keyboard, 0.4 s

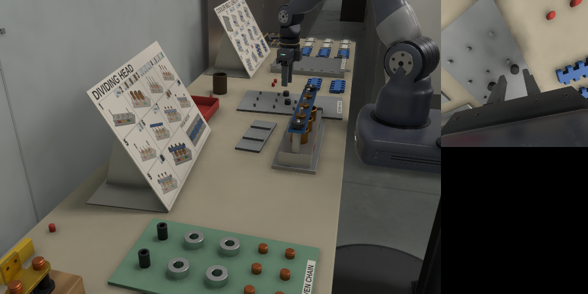R 228 488 1454, 0 100 -1, 44 1 90, 36. Base. Camera 551, 0 46 89, 100 1 0

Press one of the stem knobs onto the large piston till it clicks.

> f16 w1
